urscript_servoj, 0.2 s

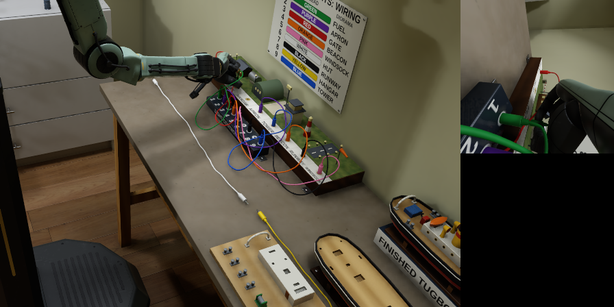R joints -11 9 69 58 -25 -127, 689 185 61, 80 -9 -59, 18 98 9, 0, tips 18 44 129, 25 67 132, 8 54 76, -13 51 67. Torso joints 792. Base. Camera -91 -1141 916, 41 69 -60, 89 -44 10
servoj([-0.1946, 0.1518, 1.2011, 1.0143, -0.4446, -2.2245])
rq_move(255)
set_thumb([0.018, 0.044, 0.129])
set_index([0.025, 0.067, 0.132])
set_middle([0.008, 0.054, 0.076])
set_ring([-0.013, 0.051, 0.067])
set_torso([0.792])
set_base([0.000, 0.000, 0.0000])

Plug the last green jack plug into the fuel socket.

servoj([-0.1905, 0.1636, 1.1674, 1.0315, -0.4467, -2.2427])
rq_move(254)
set_thumb([0.024, 0.062, 0.119])
set_index([0.028, 0.048, 0.120])
set_middle([0.008, 0.053, 0.077])
set_ring([-0.013, 0.051, 0.068])
set_base([0.000, 0.000, 0.0004])
